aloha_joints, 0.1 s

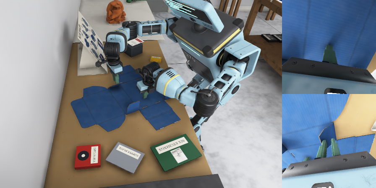R joints 124 18 -83 69 90 -99 51, 607 -104 67, -6 -1 -100, 2 -100 1, 16. L joints 115 26 -82 103 86 -84 -13, 496 40 17, 1 -21 -98, -100 -2 -1, 0. Torso joints 302. Base. Camera 992 829 841, -39 -65 -66, -87 49 3
[2.010, 0.459, -1.436, 1.793, 1.498, -1.458, -0.231, 0.00, 2.163, 0.306, -1.454, 1.210, 1.575, -1.726, 0.891, 0.15, 0.302, 0.000, 0.000, 0.000]

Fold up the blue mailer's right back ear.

[1.992, 0.455, -1.447, 1.785, 1.487, -1.445, -0.233, 0.00, 2.212, 0.274, -1.452, 1.037, 1.624, -1.802, 0.762, 0.30, 0.305, 0.000, 0.000, 0.000]
